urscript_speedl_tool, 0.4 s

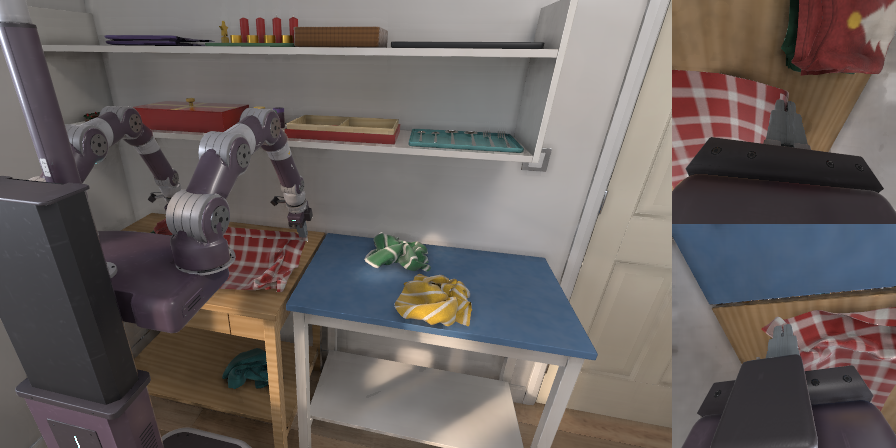R -114 602 1215, 11 95 31, -21 33 -92, 2. L -584 619 1324, 4 95 31, 22 -31 92, 3. Base. Camera 1537, 0 42 91, 100 -1 0

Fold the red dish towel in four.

speedl(in_tool([-0.006, -0.071, 0.072, 0.07, 0.00, 0.00]), a=5) # right
rq_move(255) # right
speedl(in_tool([0.002, 0.067, 0.068, -0.07, 0.01, 0.00]), a=5) # left
rq_move(244) # left
set_base([0.000, 0.000, 0.000])
